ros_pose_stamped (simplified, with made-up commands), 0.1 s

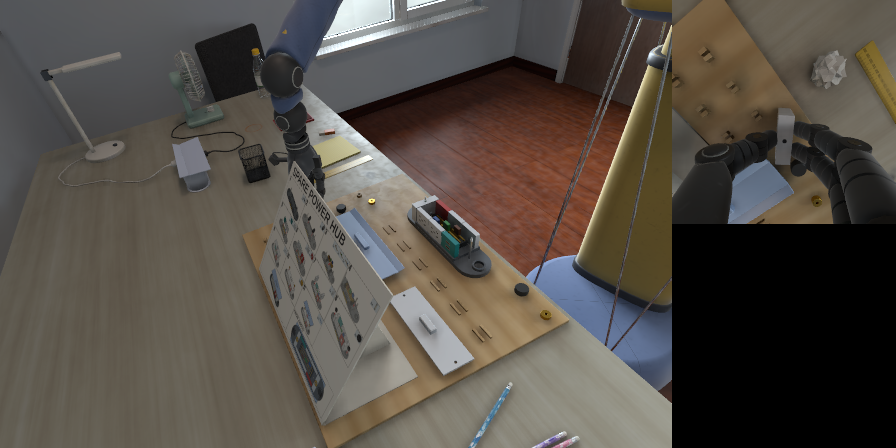R 776 -573 64, -4 -3 -100, -81 -58 6, 15, tips 0 -19 177, 15 19 178, -15 18 178. Camera 1191 188 707, -41 -64 -65, -77 62 -13
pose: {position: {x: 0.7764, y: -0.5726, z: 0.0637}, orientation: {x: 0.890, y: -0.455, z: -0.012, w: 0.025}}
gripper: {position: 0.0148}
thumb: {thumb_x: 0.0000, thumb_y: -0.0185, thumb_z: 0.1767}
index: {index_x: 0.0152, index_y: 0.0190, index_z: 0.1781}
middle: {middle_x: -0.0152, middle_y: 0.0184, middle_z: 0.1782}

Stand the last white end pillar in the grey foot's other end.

pose: {position: {x: 0.7762, y: -0.5722, z: 0.0687}, orientation: {x: 0.890, y: -0.455, z: -0.012, w: 0.025}}
gripper: {position: 0.0001}
thumb: {thumb_x: 0.0000, thumb_y: -0.0036, thumb_z: 0.1703}
index: {index_x: 0.0152, index_y: 0.0071, index_z: 0.1741}
middle: {middle_x: -0.0152, middle_y: 0.0054, middle_z: 0.1742}
